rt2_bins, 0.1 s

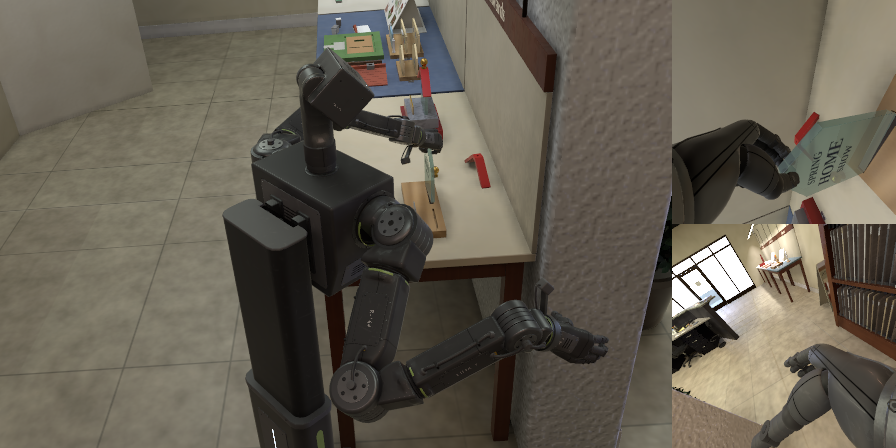R 235 -511 314, 79 39 -47, 27 -91 -30, 81, tips 13 -10 103, 18 89 104, 3 90 105, -11 90 102, -24 88 86. L 741 344 187, 46 56 -69, -77 64 1, 7, tips 14 -27 104, 20 -47 105, 5 -47 105, -9 -34 53, -18 -32 48. Base. Camera -707 -1015 1246, 51 66 -55, 76 -65 -7

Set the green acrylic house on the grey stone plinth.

0 128 128 128 128 128 128 0 128 128 128 128 128 128 128 128 128 128 128 128 128 128 128 128 128 133 128 128 128 255 128 128 128 128 128 128 128 128 128 128 128 128 128 128 128 128 128 128
